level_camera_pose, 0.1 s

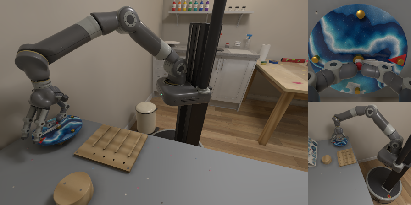R -434 405 507, -2 100 -3, -31 -3 -95, 5, tips 0 -16 158, 30 111 168, 0 12 160, -30 111 167. Base. Camera 486, 1 50 86, 100 -1 0
R391601377498600497469497405005t500500500i500500500m500500500r500500500 B500500500

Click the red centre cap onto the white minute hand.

R391603377498600497469497405000t500503499m500496498
